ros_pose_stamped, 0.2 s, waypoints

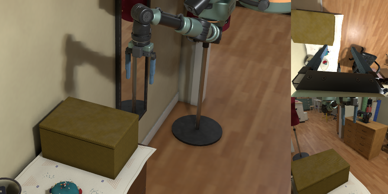R 580 -115 418, 4 0 -100, 0 100 0, 80. Camera 1985 470 1289, -79 -31 -53, -39 92 3
pose: {position: {x: 0.5802, y: -0.1150, z: 0.4182}, orientation: {x: 0.000, y: 1.000, z: 0.002, w: 0.018}}
gripper: {position: 0.0800}

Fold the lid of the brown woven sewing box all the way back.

pose: {position: {x: 0.5671, y: -0.1278, z: 0.4001}, orientation: {x: 0.000, y: 0.999, z: 0.002, w: 0.053}}
